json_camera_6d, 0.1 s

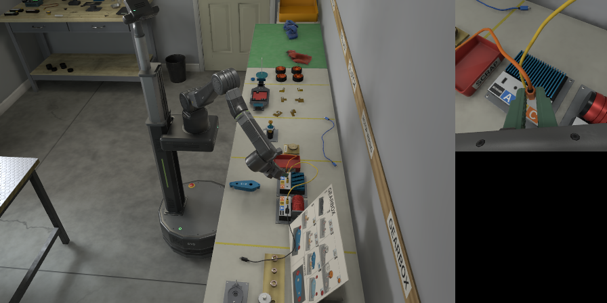R 268 104 1798, 65 28 70, 51 52 -68, 12. Base. Camera 1350, -5 -77 -63
{"arm": {"position": [0.268, 0.104, 1.798], "rotation": [0.560, -0.805, -0.198, 0.511, 0.523, -0.682], "gripper": 0.012}, "base": [0.000, 0.000, 0.000]}

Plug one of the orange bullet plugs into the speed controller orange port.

{"arm": {"position": [0.276, 0.124, 1.804], "rotation": [0.560, -0.805, -0.196, 0.508, 0.521, -0.686], "gripper": 0.000}, "base": [0.000, 0.000, 0.000]}
